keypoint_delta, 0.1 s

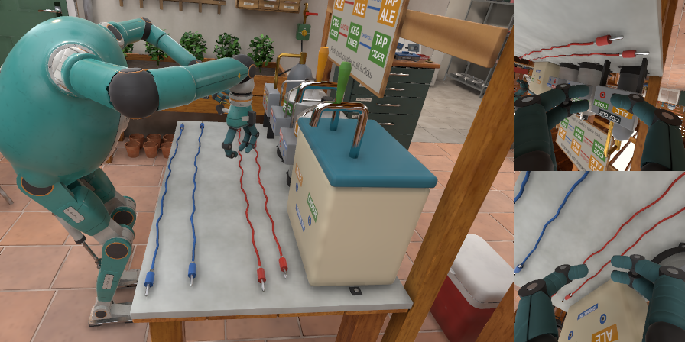R -13 439 859, 4 100 -3, 56 1 83, 29, tips 0 -23 130, 12 23 131, -12 23 131. L -75 481 1445, 72 42 -55, 54 17 83, 26, tips 0 23 129, 12 -20 130, -12 -20 130. Base. Camera 1359, 4 49 87, 100 -8 0

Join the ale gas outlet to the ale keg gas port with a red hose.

R502510469495498498497502486t500499500i500500500m500500500 L514499474509511537526494522t500500501i500499501m500499501 B500500500
